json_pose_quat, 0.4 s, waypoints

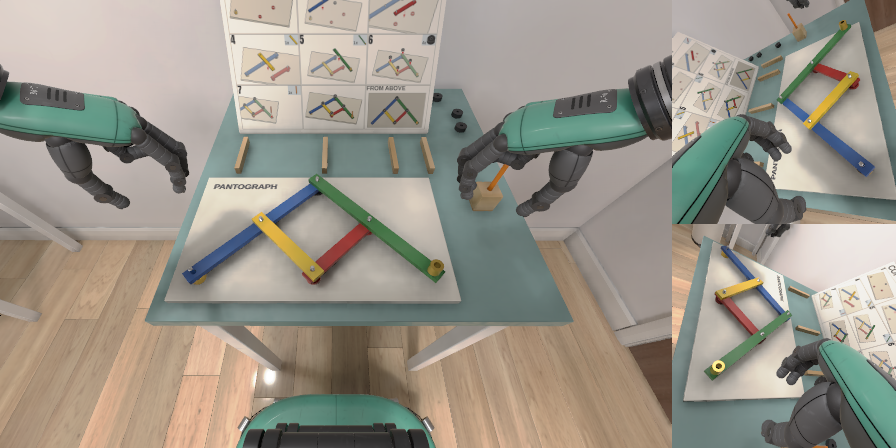R 409 -197 134, 1 -1 -100, 50 87 0, 50, tips 15 14 125, 23 79 125, 6 79 125, -10 41 66, -21 39 60. L 421 235 133, 0 0 -100, -49 87 0, 50, tips 15 -14 124, 24 -80 125, 6 -80 126, -10 -40 66, -21 -39 60. Base. Head 0 40. Camera 194 0 387, 57 0 -82, 0 -100 0
{"right": {"position": [0.409, -0.197, 0.134], "rotation": [0.004, 0.257, 0.966, -0.002], "gripper": 0.050, "thumb": [0.015, 0.014, 0.125], "index": [0.023, 0.079, 0.125], "middle": [0.006, 0.079, 0.125], "ring": [-0.010, 0.041, 0.066], "little": [-0.021, 0.039, 0.060]}, "left": {"position": [0.421, 0.235, 0.133], "rotation": [0.000, -0.253, 0.968, 0.001], "gripper": 0.050, "thumb": [0.015, -0.014, 0.124], "index": [0.024, -0.080, 0.125], "middle": [0.006, -0.080, 0.126], "ring": [-0.010, -0.040, 0.066], "little": [-0.021, -0.039, 0.060]}, "base": [0.000, 0.000, 0.000], "head": [0.001, 0.705]}

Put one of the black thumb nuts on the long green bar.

{"right": {"position": [0.506, -0.221, 0.116], "rotation": [0.001, 0.476, 0.880, -0.002], "ring": [-0.010, 0.041, 0.065], "little": [-0.021, 0.038, 0.060]}, "left": {"position": [0.421, 0.235, 0.131], "rotation": [-0.001, -0.253, 0.968, 0.001], "little": [-0.021, -0.039, 0.059]}}
